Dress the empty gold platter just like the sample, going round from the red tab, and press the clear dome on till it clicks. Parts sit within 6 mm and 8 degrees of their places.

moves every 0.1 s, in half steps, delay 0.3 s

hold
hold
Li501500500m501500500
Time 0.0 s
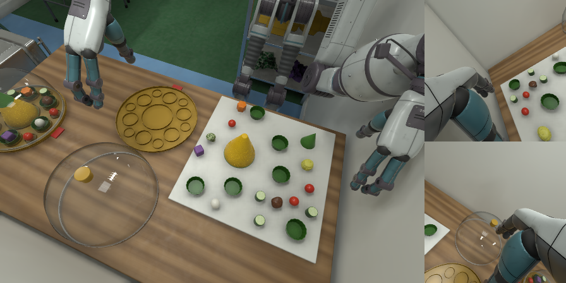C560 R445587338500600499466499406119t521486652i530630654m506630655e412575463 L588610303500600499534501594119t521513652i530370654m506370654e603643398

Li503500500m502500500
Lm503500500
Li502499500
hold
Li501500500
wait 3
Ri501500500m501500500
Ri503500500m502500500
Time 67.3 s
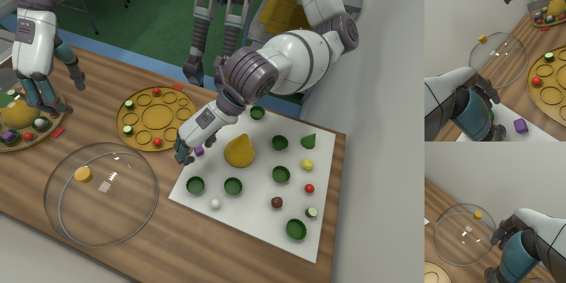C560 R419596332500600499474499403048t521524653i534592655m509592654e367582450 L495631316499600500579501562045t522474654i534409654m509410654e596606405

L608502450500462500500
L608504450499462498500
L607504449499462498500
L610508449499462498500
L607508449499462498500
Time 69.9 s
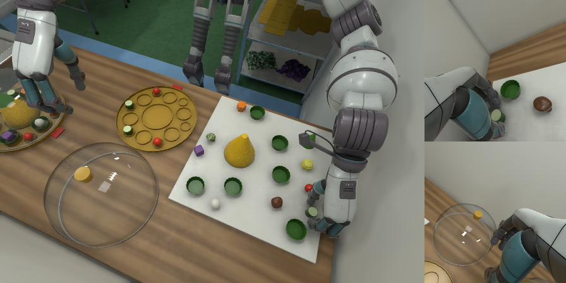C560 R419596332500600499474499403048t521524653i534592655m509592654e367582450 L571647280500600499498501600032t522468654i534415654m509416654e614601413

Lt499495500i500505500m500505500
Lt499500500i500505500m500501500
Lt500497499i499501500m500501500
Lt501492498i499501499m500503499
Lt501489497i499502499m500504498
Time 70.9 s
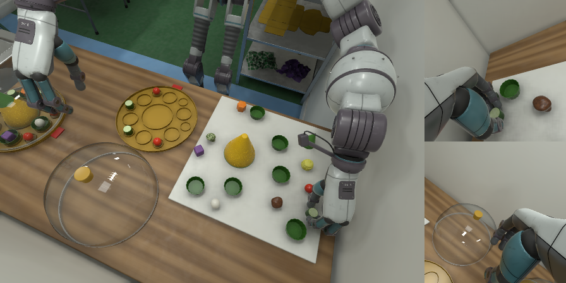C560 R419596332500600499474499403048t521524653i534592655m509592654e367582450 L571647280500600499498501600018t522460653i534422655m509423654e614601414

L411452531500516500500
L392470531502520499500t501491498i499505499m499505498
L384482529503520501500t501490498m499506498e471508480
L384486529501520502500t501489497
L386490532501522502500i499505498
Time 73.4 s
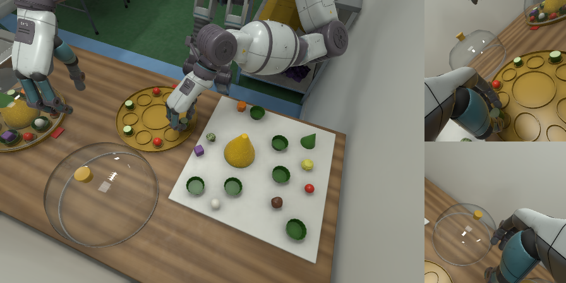C560 R419596332500600499474499403048t521524653i534592655m509592654e367582450 L479644350500600499566501575017t522460653i534423654m509423655e598619417

hold
L500506500
L501512502
L501516502
L500512500
L500508500t500490498
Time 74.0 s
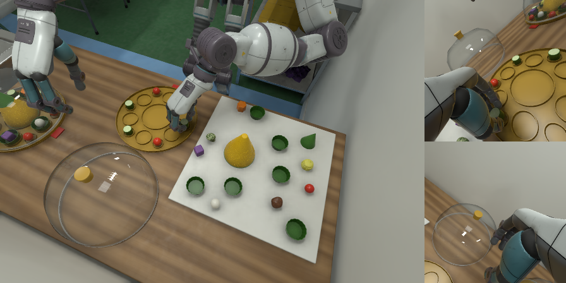C560 R419596332500600499474499403048t521524653i534592655m509592654e367582450 L479646351500600499566501575017t522460653i534423654m509423655e598619418

hold
hold
hold
hold
hold
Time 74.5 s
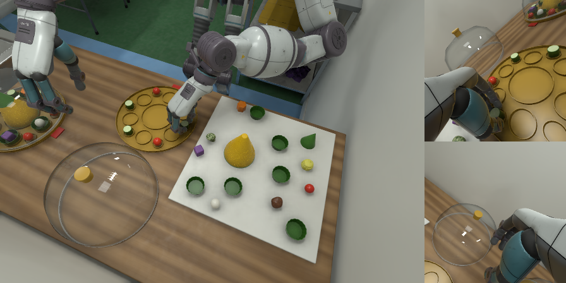C560 R419596332500600499474499403048t521524653i534592655m509592654e367582450 L479648351499600499566501575017t522460654i534423654m509423655e599620419

Lt500495499i500503500m500503499
Lt500501500i500501500m500501500
Li500499500m500499500
hold
Lt500500499i500498500m500499500
L500500500500498500500t500501500m500498500
Lt500505500i500495500m500495500
Lt500509500i500492500m500491500
L500488500t500510500i500489500m500490500e501492490
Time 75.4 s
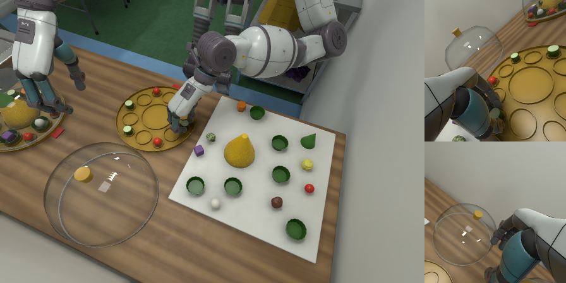C560 R419596332500600499474499403048t521524653i534592655m509592654e367582450 L479648351500600499566501575021t522462654i534421655m509422655e599620419

L500470500t500507500e501486486
L506442494500498500500i500496500e501478478
L516420488500496500500i500501500
L540414478502490499500
L562420464502484499500
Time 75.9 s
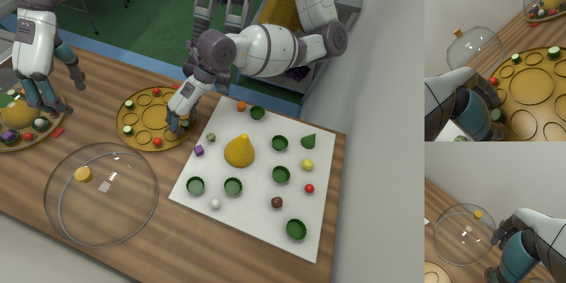C560 R419596332500600499474499403048t521524653i534592655m509592654e367582450 L479646351500600499566501575042t521473654i534410655m509410655e599619418

L583436452500478500500
L593450445500476500500
L598464445500476500500
L599472444500474500500
L601482443500474500500
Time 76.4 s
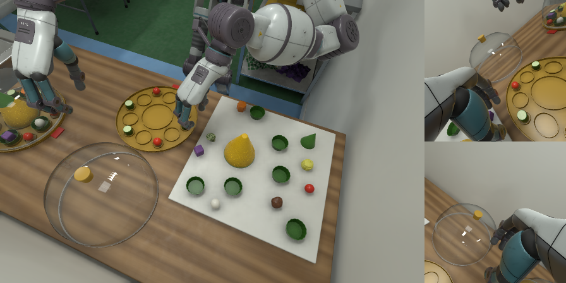C560 R419596332500600499474499403048t521524653i534592655m509592654e367582450 L491627344500600499557501582044t521474654i534410655m509409655e604611414

L603486442502474499500e545466512
L603490442501474497500e542468512
L602492440499472498500e538470512
L603498442499472498500
L602498440499472498500
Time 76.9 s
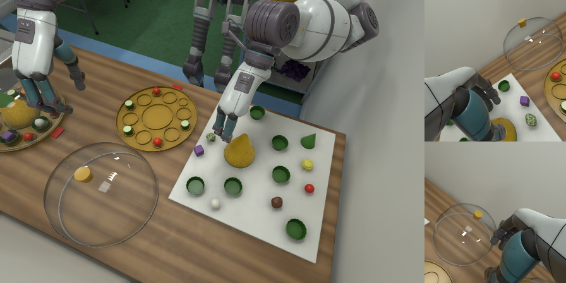C560 R419596333500600499474499403048t521524653i534592655m509592654e367582450 L515620330499600500538500592044t521474654i534410655m509409655e616603417

L603504442499474498500
L601510443500474500500
L603516442500474500500
L600520441499474498500
L597534443499474498500
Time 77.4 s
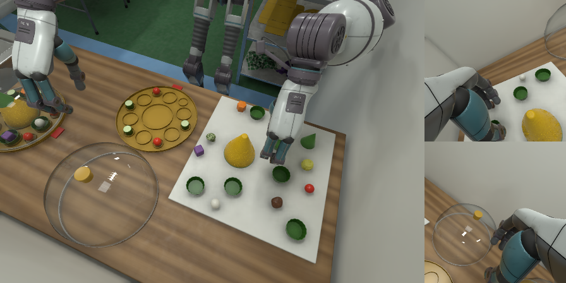C560 R419596333500600499474499403048t521524653i534592655m509592654e367582450 L541619315500600500516500599044t521474654i534410655m509409655e624597420

L591548449497476499500
L572568461497480499500e504510510
L551578471499486498500
L526574484
L509558495
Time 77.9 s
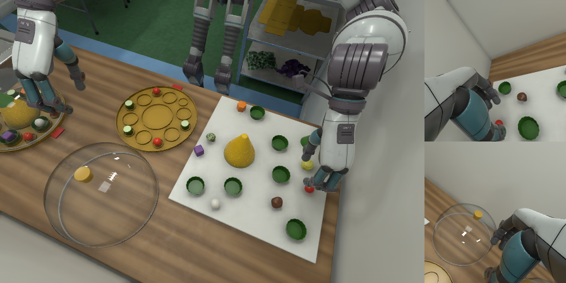C560 R419596332500600499474499403048t521524653i534592655m509592654e367582450 L566626301499600500493500600044t521474654i534410655m509409655e627596422

L498534501
hold
hold
L500500500
hold
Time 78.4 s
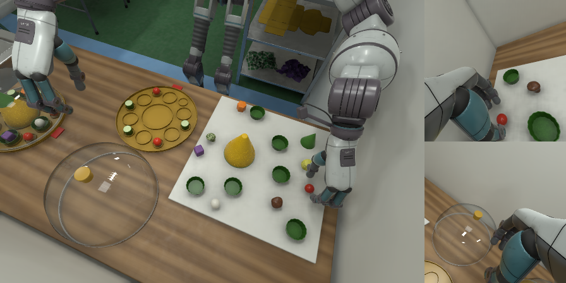C560 R419596332500600499474499403048t521524653i534592655m509592654e367582450 L573642297499600500487500599044t521474654i534410655m509409655e626600424

L500508500t500495500i500504500m500504500
L500520500t500494500i500505500m500506500
L500530500t500494500i500505500m500506500
L502530499t500495500i500505500m500506500
L501520502t500495500i500505500m500506500
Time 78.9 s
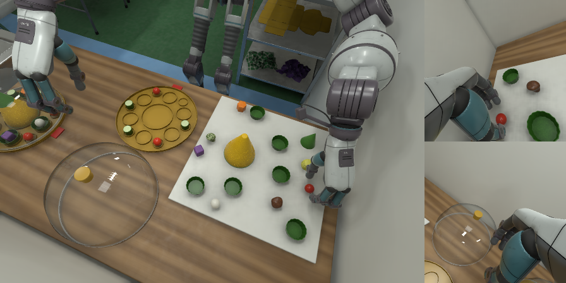C560 R419596332500600499474499403048t521524653i534592655m509592654e367582450 L573643297500600500487500599039t521471654i534413655m509412655e626600424

L501512502t500495500i500505500m500506500
Lt500495500i500505500m500506500
L500502500t500495500i500505500m500506500
Lt500499500i500506500m500501500
Lt500497499i499501500m500502499
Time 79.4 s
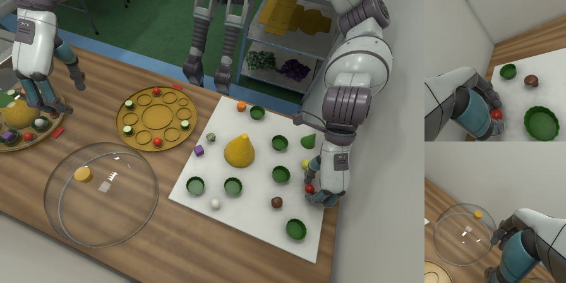C560 R419596332500600499474499403048t521524653i534592655m509592654e367582450 L573648297500600500487500599021t522463654i534421655m509422655e625602425

Lt500492498i499502499m500503498
Lt501491497m500504498
hold
hold
Li499503499e488518503
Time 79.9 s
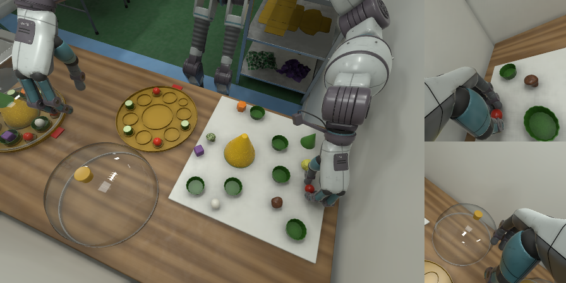C560 R419596332500600499474499403048t521524653i534592655m509592654e367582450 L573648297500600500487500599018t521462654i534423655m509424655e625602425

Lt500493499e475536508
Le466548509
Li500504499e463548509
Lt501491498e469538507
Lt501490497m500505498
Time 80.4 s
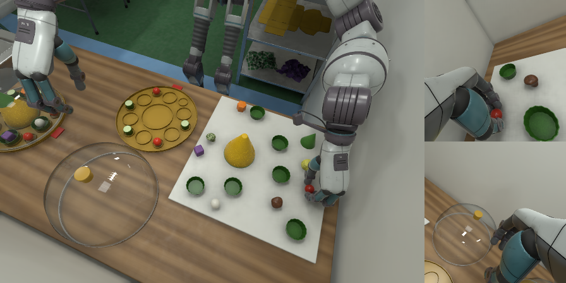C560 R419596332500600499474499403048t521524653i534592655m509592654e367582450 L573648297499600500487500599017t522461653i533423655m509424655e623606426

hold
hold
hold
L500490500
L496476505
L480460524
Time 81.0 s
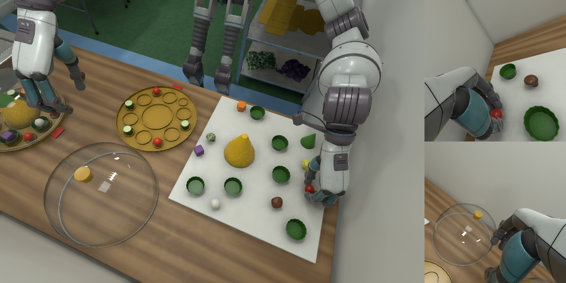C560 R419596332500600499474499403048t521524653i534592655m509592654e367582450 L573648297499600500487500599017t522461653i534423655m509424655e617613427

L459456548499502498500
L446462573
L440474590500504500500
L440482598
L441488599503504501500
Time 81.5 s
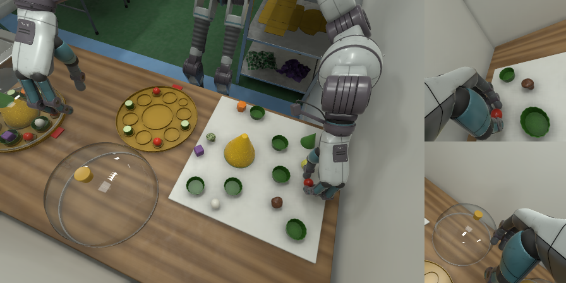C560 R419596332500600499474499403048t521524653i534592655m509592654e367582450 L569641301500600499488501599017t522461653i534423655m509424655e619612428

L442490601
L438494601503504501500
L434496599e505514527
L429496595502504499500
L424498591
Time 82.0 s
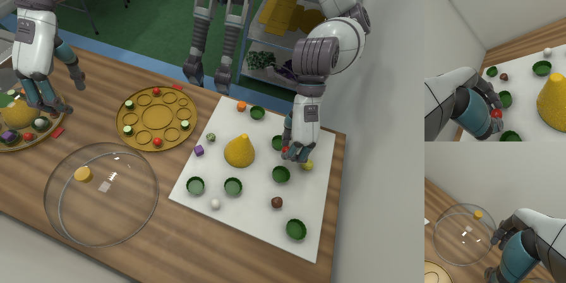C560 R419596332500600499474499403048t521524653i534592655m509592654e367582450 L555636325500600498490502600017t522461653i534423655m509424655e624615438

L417500583503504501500
L409502577503504501500
L403500568503504501500
L398500560502504499500
L396502552502504499500e427538469
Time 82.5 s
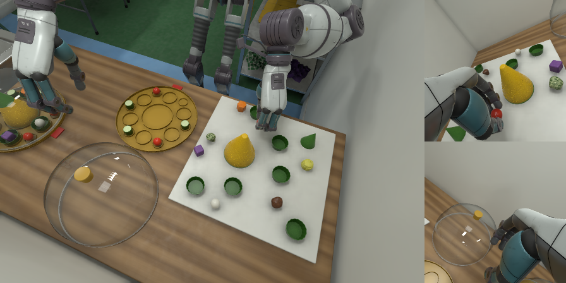C560 R419596333500600499474499403048t521524653i534592655m509592654e367582450 L538635348500600498493502600017t522461653i534423655m509424655e622620443

L392504545502504499500e419536467
L390506539t501491498i499505498e413536469
L388508535503504501500
L388512535
L391514536500504500500
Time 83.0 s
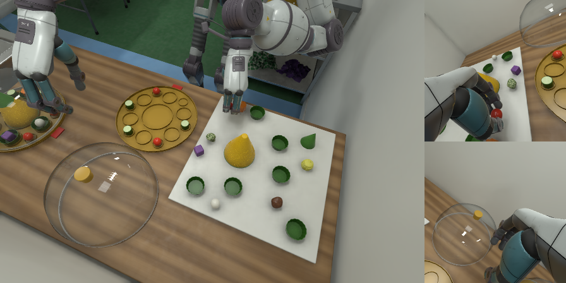C560 R419596332500600499474499403048t521524653i534592655m509592654e367582450 L513636363501600499496501600017t522461653i534423655m509424655e605630438

L394518537500504500500
L410526536500504500500e430522496
L428532532e450518502
L458536523
L480534513
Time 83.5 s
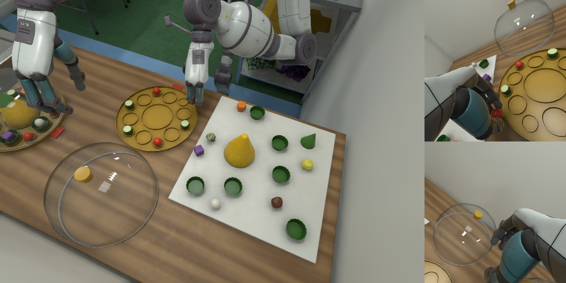C560 R419596332500600499474499403048t521524653i534592655m509592654e368582450 L485639372501600499499501600017t522461653i534424654m509424654e581638433

L496520505
hold
hold
L500500500
hold
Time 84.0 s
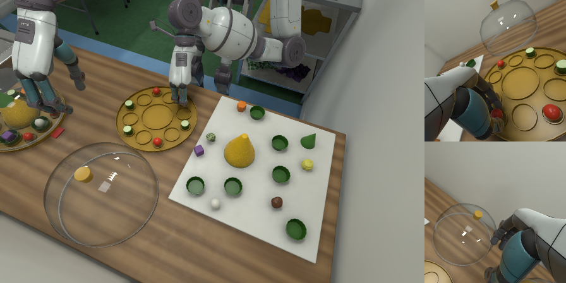C560 R419596332500600499474499403048t521524653i534592655m509592654e367582450 L475646377501600499500501600017t522461653i534424654m509424654e574642435

L500504500t501495499i500502499m500502499
L501508502t500499500i500501500m500501500
L502512503t500501500i500499500m500499500
L501512502
L500510500t500501500i500499500m500499500
L500506500i500498500m500499500
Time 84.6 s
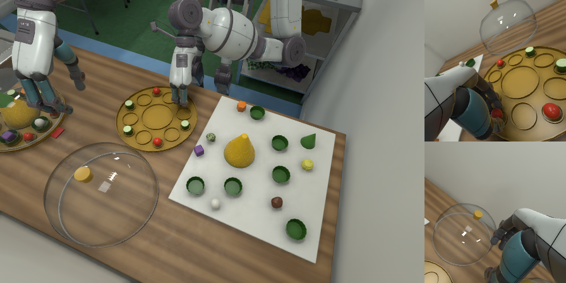C560 R419596332500600499474499403048t521524653i534592655m509592654e367582450 L475647377500600499500501600018t522462654i534423654m509424655e575642436

Lt500505500i500495500m500494500
Lt500506499i500494500m500491500
Li500496500m500491500
Lt500501500m500493501
L500498500t500501500i499498500
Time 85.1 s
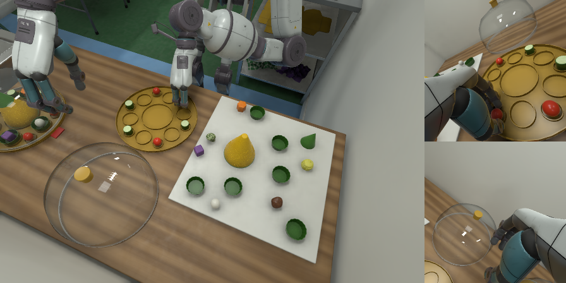C560 R419596333500600499474499403048t521524653i534592655m509592654e367582450 L475649378500600499500501600023t522464654i534420654m509422654e576642437

L500488500t500504500i499495500m500493501
L500476496500502500500t500508500i500492500m500490500
L504458479500506500500t500510500i500490500m500490500
L509444457500510500500t500511500i500490500m500492500
L515446428500516500500t500510500i500491500m500494500e514464447
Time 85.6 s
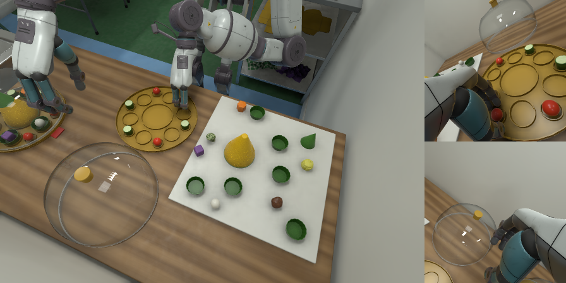C560 R419596333500600499474499403048t521524653i534592655m509592654e367582450 L475648378501600499500501600036t521470653i533414654m509412654e576642436

L518460407501522502500m500496500e526458447
L521474393501524502500e534456451
L522482390501526502500
L524488389498526501500
L524490389498526501500
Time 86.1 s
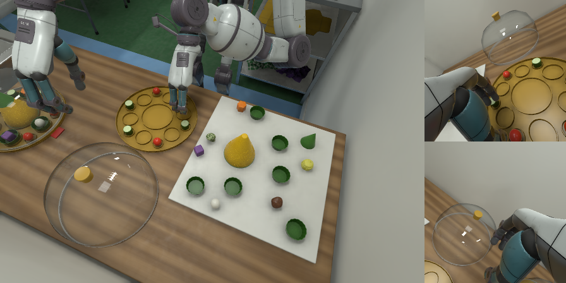C560 R419596333500600499474499403048t521524653i534592655m509592654e367582450 L477637365501600499511501599065t521485653i534400654m509399654e577636426

L524494389498526501500
L523494388499526503500
L523502388499526503500
L523502388499524503500
L522508390498524501500
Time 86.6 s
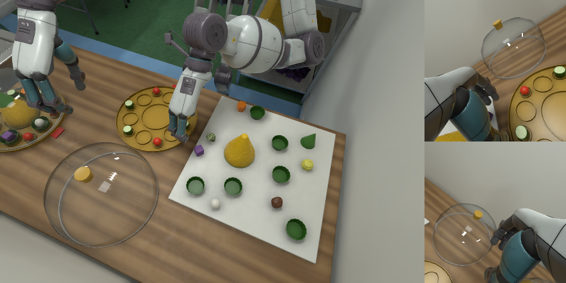C560 R419596333500600499474499403048t521524653i534592655m509592654e367582450 L483633338501600499532500595066t521486653i534399654m509398654e583625416

L520512391498526501500
L521526400498524501500
L518534414499520503500
L512542443498512501500
L505540469497506502500
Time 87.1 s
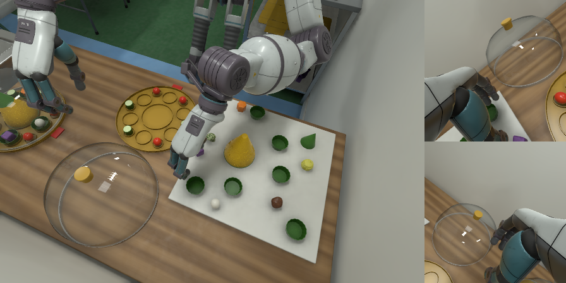C560 R419596332500600499474499403048t521524653i534592655m509592654e367582450 L488634310501600500552499585066t521486653i534399654m509398654e582616406

L501530490
hold
hold
hold
hold
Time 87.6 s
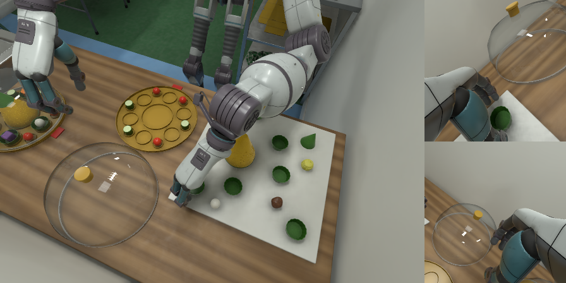C560 R419596332500600499474499403048t521524653i534592655m509592654e367582450 L490643297500600500561500579067t521486653i534399654m509398654e578613403

hold
L500510500t500496500i500502500m500502500
L501518502t500493500i500505500m500505500e505500501
L499522503i500505500
L500516500t500496500i500505500m500505500
